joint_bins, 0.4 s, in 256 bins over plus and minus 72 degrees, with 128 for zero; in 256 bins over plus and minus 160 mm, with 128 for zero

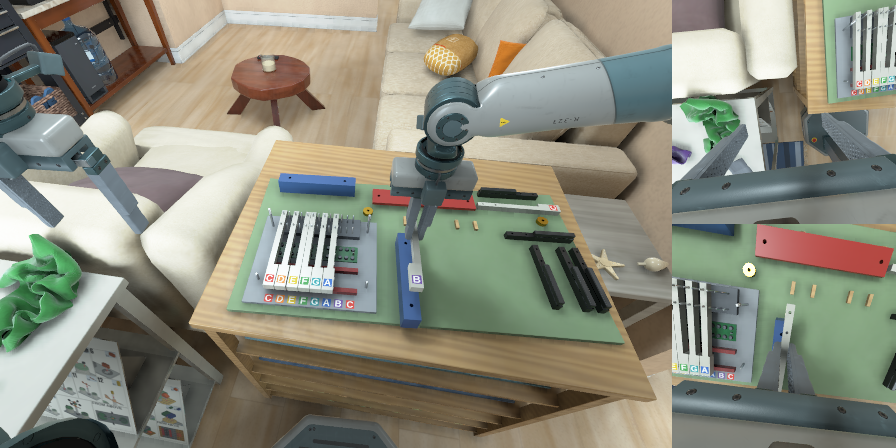R joints 103 31 -109 117 -85 74 -97, 520 -114 109, 0 -1 -100, 0 -100 1, 12. L joints 114 78 -95 133 -74 100 -124, 396 400 236, 0 0 -100, 0 -100 0, 128. Torso joints 666. Base. Camera 131 9 587, 64 6 -77, 9 -100 0

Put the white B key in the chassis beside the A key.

124 107 130 113 129 127 134 17 128 128 128 128 128 128 128 255 129 128 128 128
